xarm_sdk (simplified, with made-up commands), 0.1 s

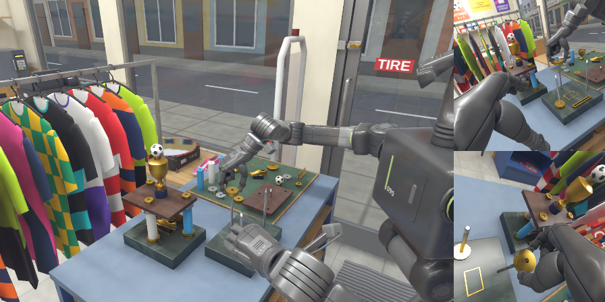R 519 -142 1105, 0 0 -100, 98 17 0, 21, tips 15 22 124, 15 71 126, 6 45 63, -10 43 56, -22 42 51. L 475 174 1138, -10 -56 -82, -64 67 -38, 96, tips 15 12 123, 21 -106 124, 4 -106 125, -13 -107 122, -28 -104 102. Base. Camera 563 691 1606, -3 -91 -40, -100 3 0
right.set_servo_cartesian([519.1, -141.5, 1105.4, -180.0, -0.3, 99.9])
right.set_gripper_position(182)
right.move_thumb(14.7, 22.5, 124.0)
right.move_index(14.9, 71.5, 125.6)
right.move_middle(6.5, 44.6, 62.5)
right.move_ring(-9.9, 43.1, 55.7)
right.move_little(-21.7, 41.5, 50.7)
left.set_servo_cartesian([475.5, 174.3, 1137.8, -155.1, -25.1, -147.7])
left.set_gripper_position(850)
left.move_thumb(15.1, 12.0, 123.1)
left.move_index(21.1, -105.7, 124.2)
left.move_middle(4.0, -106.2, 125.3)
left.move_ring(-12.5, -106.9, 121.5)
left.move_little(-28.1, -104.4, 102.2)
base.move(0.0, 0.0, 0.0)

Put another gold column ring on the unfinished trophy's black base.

right.set_servo_cartesian([519.8, -141.5, 1098.4, -180.1, -1.3, 99.9])
right.set_gripper_position(47)
right.move_thumb(15.7, 35.1, 121.2)
right.move_index(16.5, 58.6, 123.0)
right.move_middle(6.5, 44.6, 62.4)
right.move_ring(-10.2, 42.5, 56.0)
right.move_little(-21.3, 41.5, 50.7)
left.set_servo_cartesian([475.3, 174.2, 1137.9, -155.2, -25.0, -147.6])
base.move(0.0, -0.1, 0.0)
